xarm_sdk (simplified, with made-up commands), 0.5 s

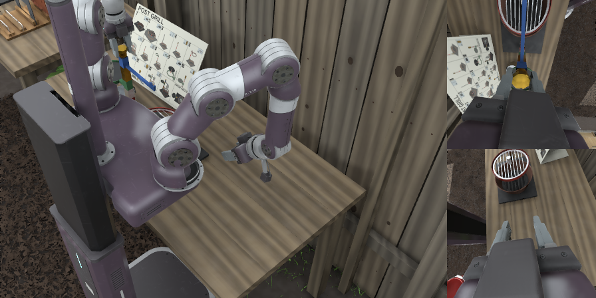R 302 -139 279, 0 73 -68, 100 -1 -1, 50. L 276 388 378, 1 -3 -100, -99 15 -1, 37. Base. Camera -441 -925 1427, 46 51 -73, 74 -67 0
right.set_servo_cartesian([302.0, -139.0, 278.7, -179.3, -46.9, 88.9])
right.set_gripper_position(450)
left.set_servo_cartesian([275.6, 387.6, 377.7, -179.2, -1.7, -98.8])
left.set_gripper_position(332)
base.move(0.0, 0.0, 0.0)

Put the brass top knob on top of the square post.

right.set_servo_cartesian([302.3, -138.9, 278.6, -179.3, -46.9, 88.9])
left.set_servo_cartesian([275.6, 388.1, 376.0, -178.8, -2.0, -113.3])
left.set_gripper_position(242)
